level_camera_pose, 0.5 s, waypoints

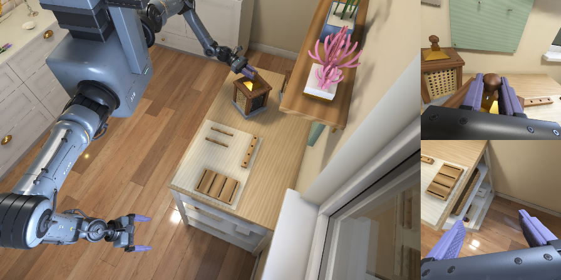R -253 982 215, 62 77 10, 15 1 -99, 94. L 221 980 1049, 76 17 -62, -63 0 -77, 28. Base. Camera 2045, -1 84 54, 100 2 0
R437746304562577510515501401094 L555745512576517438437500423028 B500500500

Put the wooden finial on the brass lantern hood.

L556746512576518438437500423000
